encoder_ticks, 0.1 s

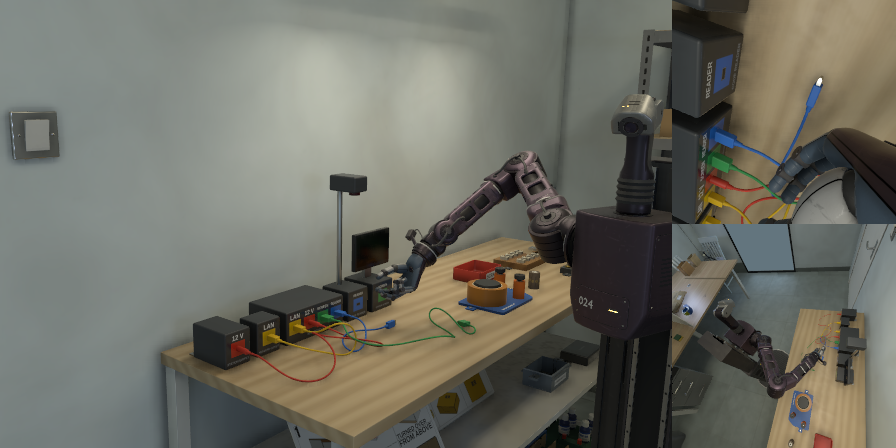R joints 57 132 -92 127 -62 7 -26, 294 -485 126, 100 -7 -6, -6 5 -100, 20, tips 13 23 105, 20 56 105, 5 56 105, -8 33 55, -18 33 50. Torso joints 573. Base. Camera 1142 790 574, -48 -85 -20, -87 49 1
2692,3544,1005,3488,1346,2126,1758,20,13,23,105,20,56,105,5,56,105,-8,33,55,-18,33,50,573,0,0,2048

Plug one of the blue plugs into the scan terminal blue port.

2464,3556,1155,3496,1347,2125,1954,20,13,23,105,20,56,105,5,56,105,-9,33,55,-18,33,50,572,0,0,2048
